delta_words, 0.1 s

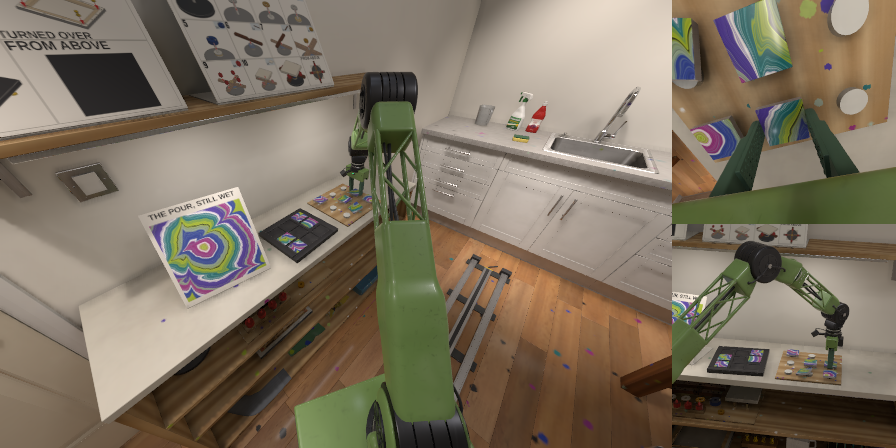R 103 606 1009, 0 100 0, -71 0 71, 53. Base. Camera 1482, 0 63 78, 100 0 0

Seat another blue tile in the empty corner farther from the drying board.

R left 4 up 21 near 4 cw 1 close 13 B500500500
